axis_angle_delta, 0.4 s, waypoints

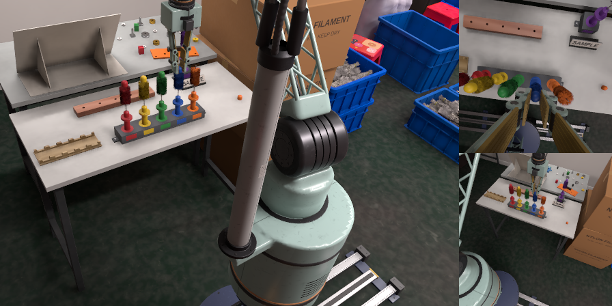R 764 -92 1022, 0 0 -100, 0 -100 0, 21. Base. Camera -435 635 1858, 56 -49 -67, -57 -81 11

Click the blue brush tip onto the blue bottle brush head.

position: 0.0 0.0 0.2; gripper: 0.0
base: 0.0 0.0 0.0
